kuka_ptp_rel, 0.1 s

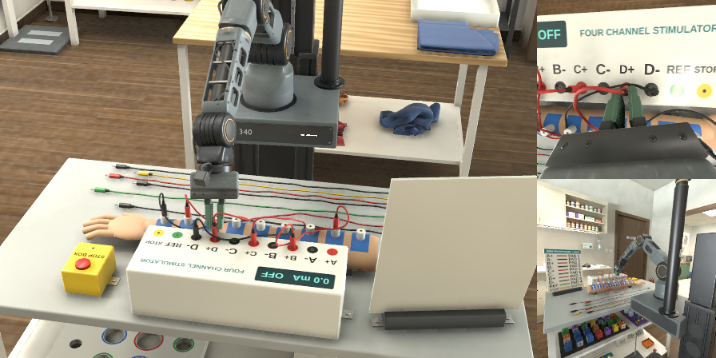R joints 6 44 82 16 24 -24, 691 -45 150, 51 6 -86, 10 -99 0, 10. Torso joints 518. Base. Camera 1871 183 1035, -83 -8 -54, -10 99 0

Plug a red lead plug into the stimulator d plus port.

PTP_REL {A1 0.00, A2 0.29, A3 -0.06, A4 0.12, A5 -0.20, A6 -0.13}
GRIP(0.0)
